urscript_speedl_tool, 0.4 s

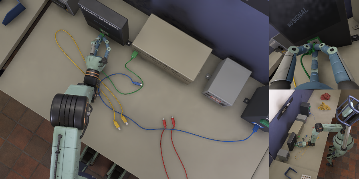R -142 1132 353, 22 7 97, 42 89 -16, 7, tips 0 -13 147, 8 4 146, -9 8 147. Base. Camera 1184, 0 99 11, 100 0 0

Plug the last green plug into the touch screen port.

speedl(in_tool([0.002, 0.002, 0.003, 0.02, 0.01, 0.00]), a=5)
rq_move(255)
set_thumb([0.000, 0.000, 0.000])
set_index([0.000, 0.000, 0.000])
set_middle([0.000, 0.000, 0.000])
set_base([0.000, 0.000, 0.000])
